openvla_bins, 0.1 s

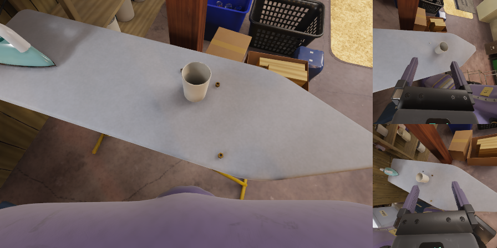R 287 -110 186, -36 -43 83, 90 6 42, 68. L -199 -169 217, 63 -21 75, 76 37 -53, 68. Camera 1098, 0 -39 -92

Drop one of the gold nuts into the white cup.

128 128 128 128 128 128 255 128 128 128 128 128 128 255
